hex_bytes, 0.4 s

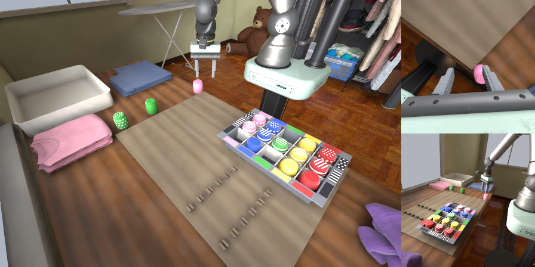R 16 333 716, 0 100 0, -100 0 4, 55. Camera 450, -1 69 73, 100 1 0

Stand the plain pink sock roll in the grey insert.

59E991927800800800802
